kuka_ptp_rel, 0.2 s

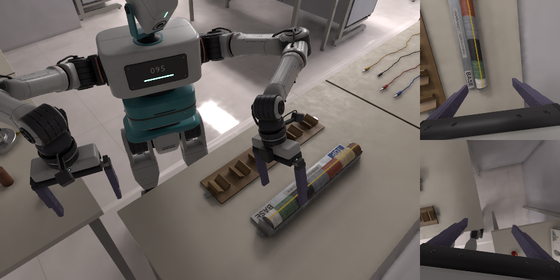R joints 119 41 -103 79 -70 101 -143, 513 -270 259, 0 0 -100, 0 -100 0, 128. L joints 112 36 -108 86 -93 77 159, 607 229 174, 36 11 -93, 88 30 38, 128. Torso joints 362. Base. Camera 985 -110 874, -66 22 -72, 34 94 -3

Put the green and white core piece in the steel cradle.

END
